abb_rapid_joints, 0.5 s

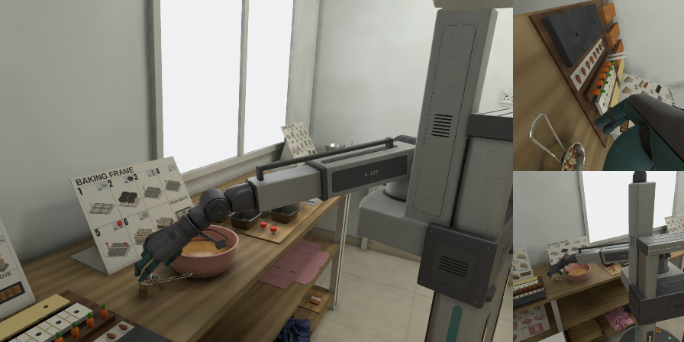R joints -63 81 167 -8 -32 -40, 426 694 85, 57 6 -82, -10 100 0, 72, tips 15 4 122, 24 91 122, 6 91 123, -9 31 78, -18 32 70. Torso joints 681. Base. Camera -306 1134 570, 65 -72 -25, -74 -68 4
MoveAbsJ [-63.4,80.8,166.5,-7.5,-31.7,-39.5], vmax, fine, tool0;
g_MoveTo 71.7;
Set_thumb [14.7,4.3,122.2];
Set_index [23.7,91.3,122.5];
Set_middle [5.8,90.8,123.1];
Set_ring [-9.0,31.5,78.2];
Set_little [-18.5,31.9,70.2];
Set_torso [681.4];
Set_base [0.0,0.0,0.0];

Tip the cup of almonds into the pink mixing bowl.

MoveAbsJ [-63.4,79.4,169.0,-7.6,-30.4,-39.3], vmax, fine, tool0;
Set_thumb [14.6,4.2,122.2];
Set_index [23.7,91.4,122.8];
Set_ring [-9.0,31.4,77.7];
Set_little [-18.2,32.4,71.2];
